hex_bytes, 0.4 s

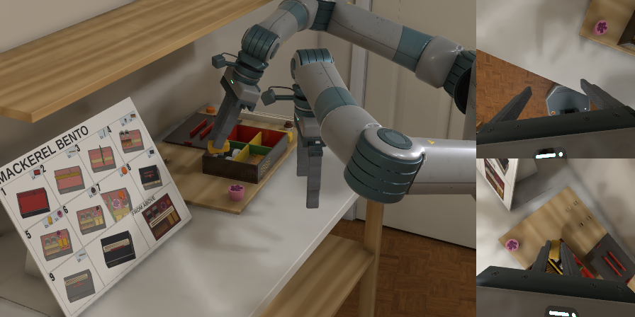R -52 771 1673, -40 92 -1, -29 -11 95, 27. L 143 755 1411, 0 100 0, -7 0 100, 128. Base. Camera 880, 0 44 90, 100 0 0

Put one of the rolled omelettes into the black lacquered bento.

439A8D6F43E56CDB4DD05800800800800800800000800800800
